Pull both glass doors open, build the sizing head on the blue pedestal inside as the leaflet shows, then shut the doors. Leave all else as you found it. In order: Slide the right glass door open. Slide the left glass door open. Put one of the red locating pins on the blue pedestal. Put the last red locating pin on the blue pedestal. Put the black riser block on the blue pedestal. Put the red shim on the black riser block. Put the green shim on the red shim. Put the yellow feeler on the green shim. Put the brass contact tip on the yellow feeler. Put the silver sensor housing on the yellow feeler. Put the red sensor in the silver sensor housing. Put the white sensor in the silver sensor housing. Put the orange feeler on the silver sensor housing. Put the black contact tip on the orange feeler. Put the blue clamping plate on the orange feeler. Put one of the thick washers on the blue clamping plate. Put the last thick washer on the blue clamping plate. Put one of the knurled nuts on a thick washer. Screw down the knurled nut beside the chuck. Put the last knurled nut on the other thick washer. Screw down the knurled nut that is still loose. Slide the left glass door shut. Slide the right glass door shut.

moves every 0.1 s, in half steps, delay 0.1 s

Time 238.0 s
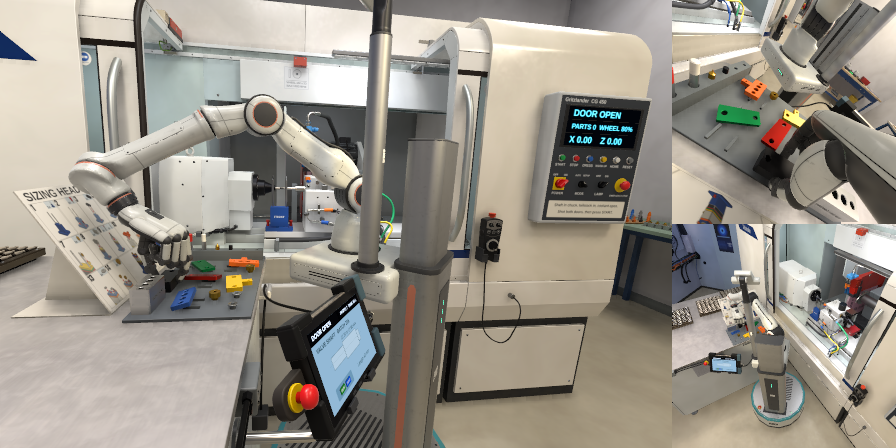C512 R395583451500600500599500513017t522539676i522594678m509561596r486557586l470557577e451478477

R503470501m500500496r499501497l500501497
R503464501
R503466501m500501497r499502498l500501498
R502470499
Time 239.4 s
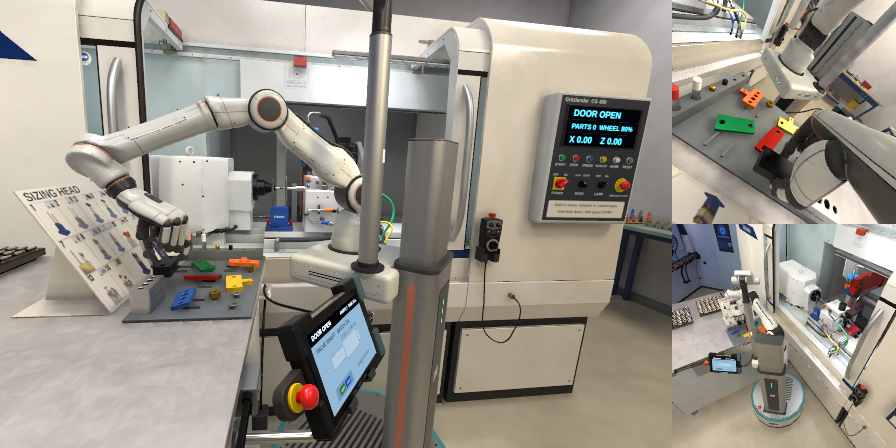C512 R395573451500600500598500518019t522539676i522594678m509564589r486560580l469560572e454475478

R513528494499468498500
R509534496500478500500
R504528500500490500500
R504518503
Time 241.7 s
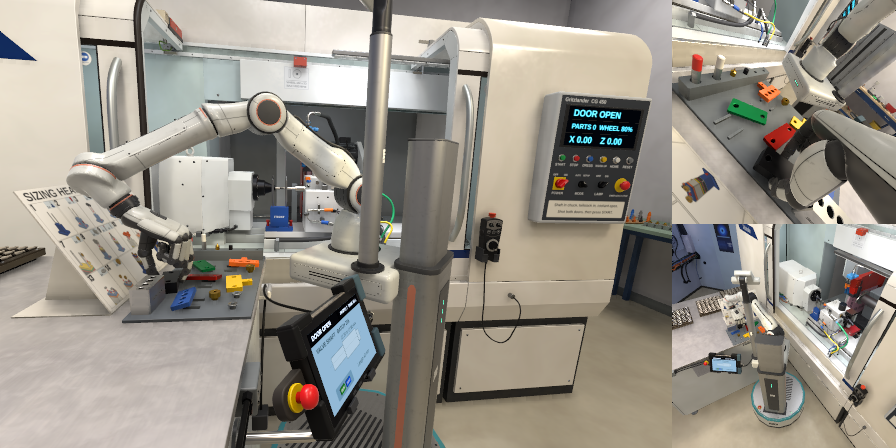C512 R397583450501600499593499537019t522538677i521593678m509564589r486561579l469560572e453477474

Rt500499500i500501500
Rt500498500
R503500501t500498499i500501499
Rt500498500i500501500
Rt500493500i500507500m500499505r500498503l501498503
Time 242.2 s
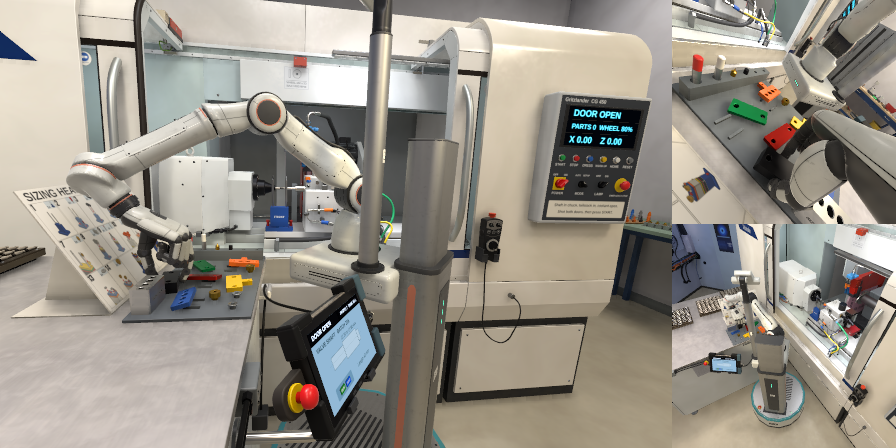C512 R397583450501600499593499537022t522536677i521596678m509564589r486561579l469560572e453477474

Rt500494500m500499508r500498505l500498504
Rm500499508r500496507l501497508
Rm500500509r500498508l500499505
R503496501m500500503r500499506l501500504
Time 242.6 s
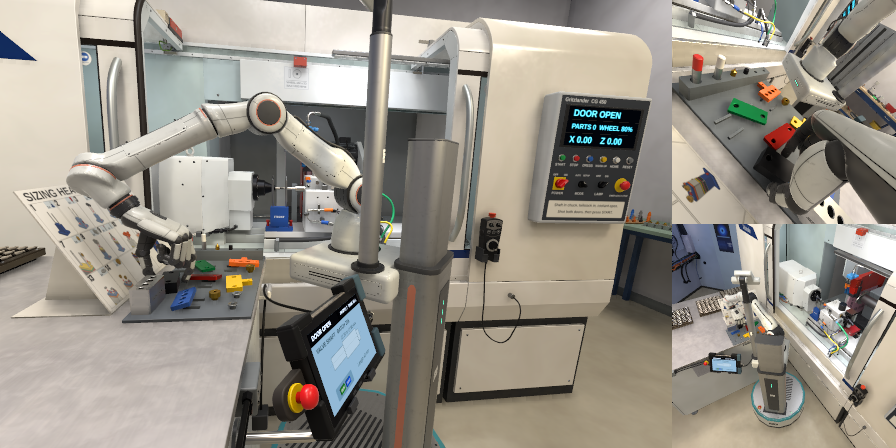C512 R397583450501600499593499537031t522530677i521603678m509562596r486558584l469557577e453477474

R503488501m500500503r500501505l501500502
R503480501m500500503r500500503l501500502
R503472501m500499505r500500503l500500502
R503472501m499500503l500500502
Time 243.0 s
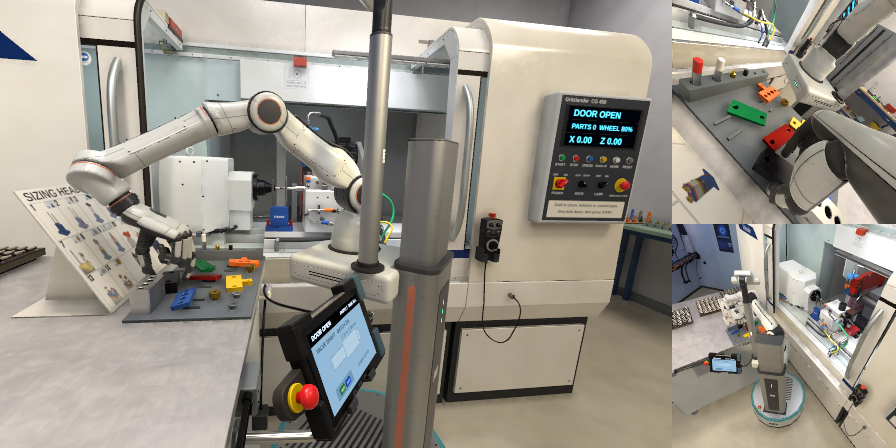C512 R397581450501600499593499537032t522530676i521604678m509562602r486557592l470557582e454476474

R503478501m499500502l500499502
R503486501
Ri500499500l501499501
hold
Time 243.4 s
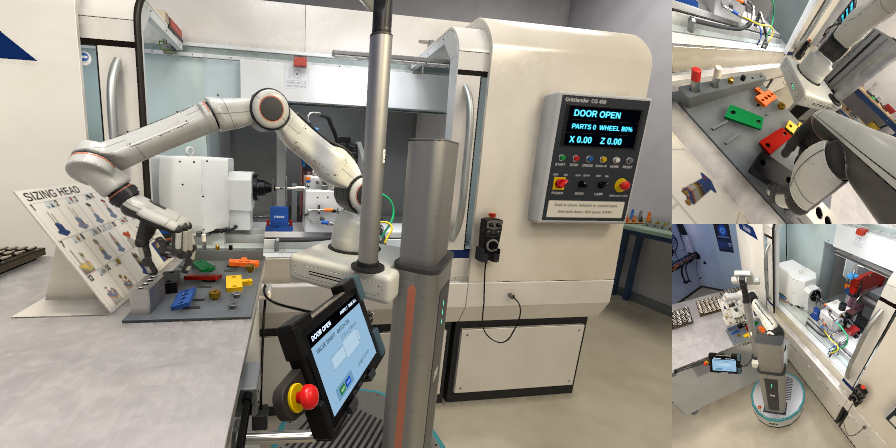C512 R397576450501600499593500537032t522530676i521604678m509561605r486557593l469556584e455475474

hold
hold
R502492499504488503500t500496500i500504500
R503486496506472504500t500490500i500510500
R505482493509458504500t500485500i500514500
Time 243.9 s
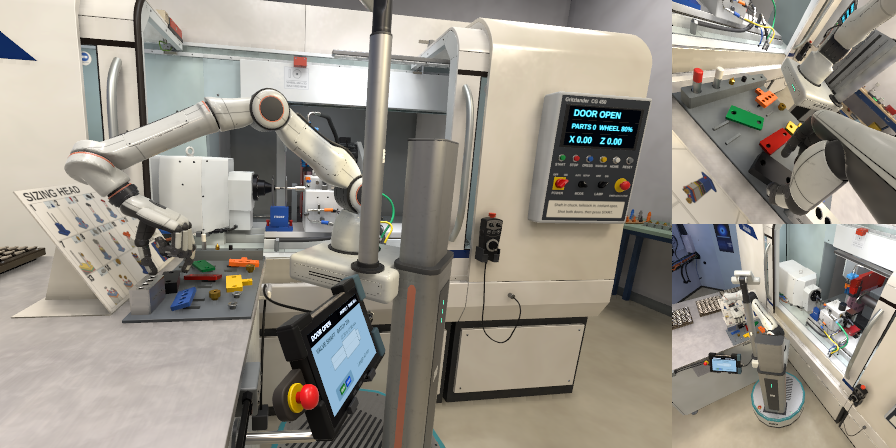C512 R397576450501600499593499538032t522530676i521604678m508561605r486557594l470555585e455475474

R505480493511450508500t500483500i500516500
R507476492512442510500t500484500i500515500
R508472494512438512500t500490500
R507472492511436513500
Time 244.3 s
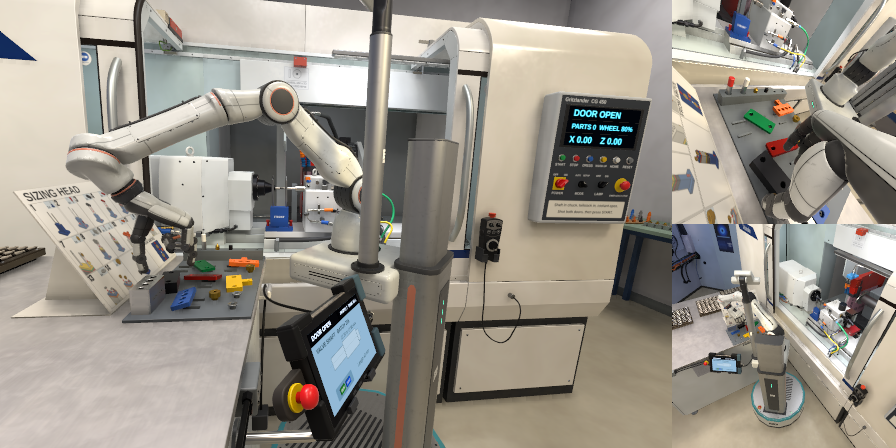C512 R397572448495600505571500570062t522509677i521624679m508562605r486557594l470555585e462470469

R505472493509436513500
R506472495508436516500
R507472496506436517500
R507474496505438515500
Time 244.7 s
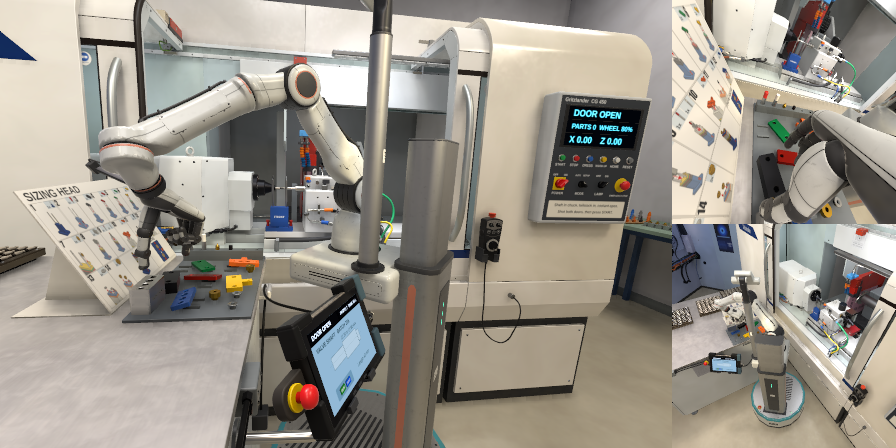C512 R397567447482598505530500595069t522505676i521628678m508562605r486557594l470555585e476459469

R507476501504438516500
R512496510499440516500
R521518519498444514500
R524538526498462510500
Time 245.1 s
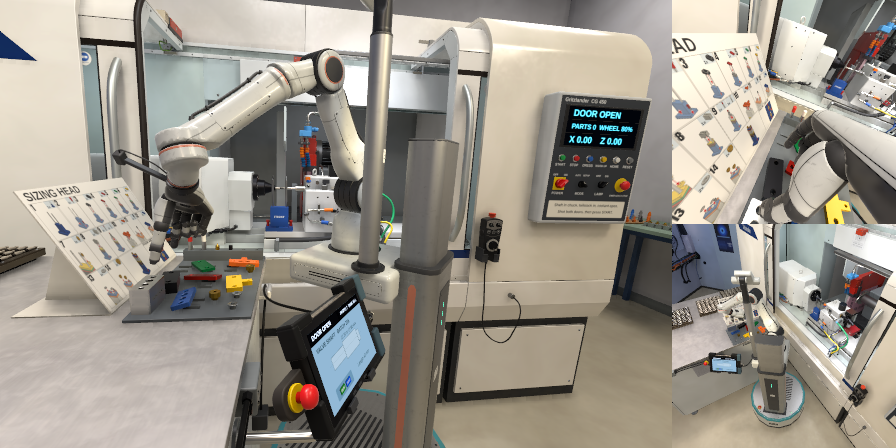C512 R398563446470595495483499599069t522505677i521628678m508562605r486557594l470555585e491449478

R523548529498482505500
R517544525
R512530516
R506512508
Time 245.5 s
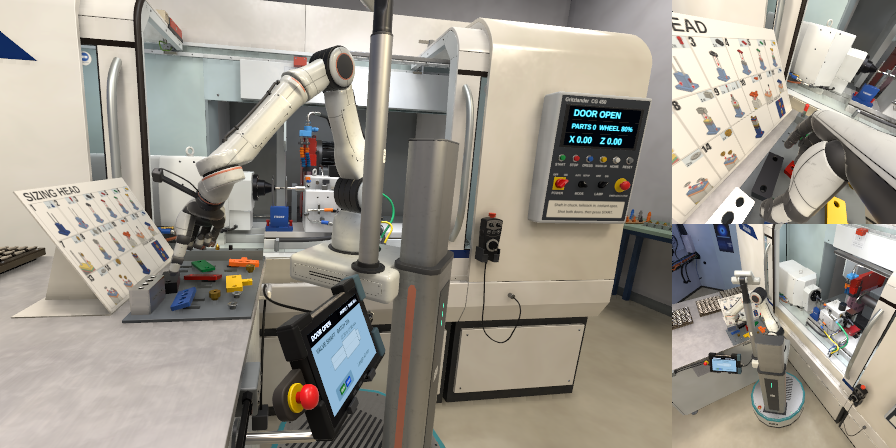C512 R402572451467594489465499594069t522505677i521628678m508562605r486557594l470555585e496446483

R504502504
hold
hold
hold
R493508499499500498500
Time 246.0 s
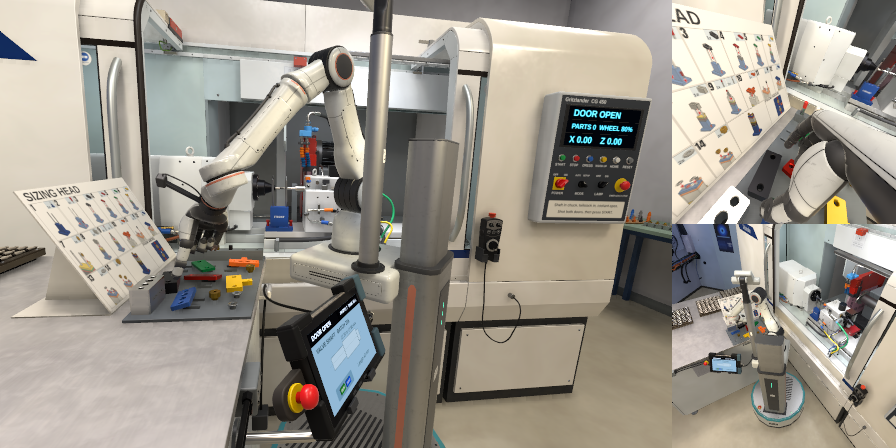C512 R403574452467594489466499594069t522505677i521628678m508562605r486557594l470555585e496446482

R486520498
R483532497
R485536496
R491530500
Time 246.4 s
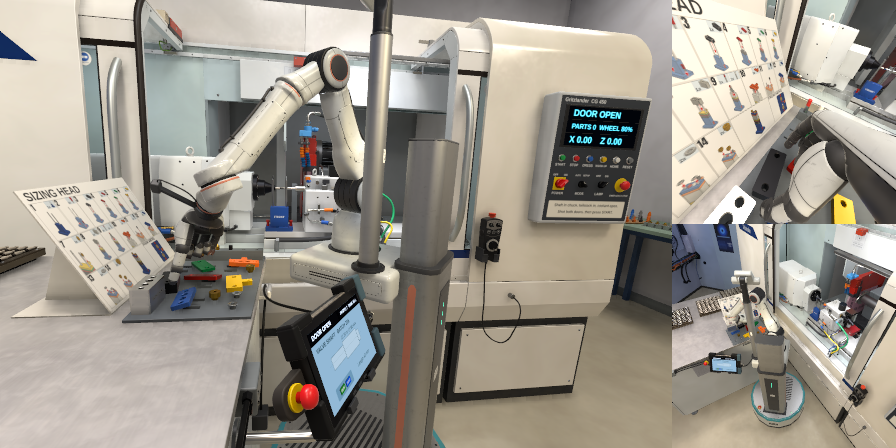C512 R400578451468594489466500594069t522505677i521628678m508562605r486557594l470555585e492448480

R499518503
hold
R503500501
hold
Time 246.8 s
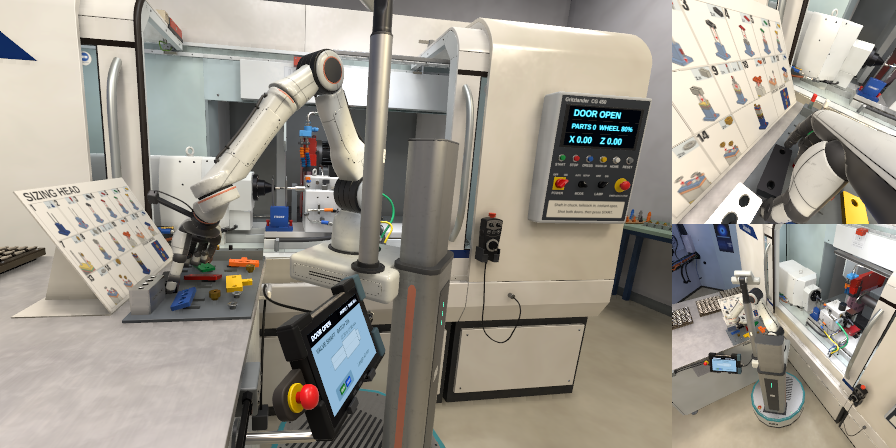C512 R399583451468594489466500594069t522505677i521628678m508562605r486557594l470555585e489450477

hold
Rt500504500i500499500
Rt500510500i500493500
Rt500513500i500490500
Rt500512500i500490500
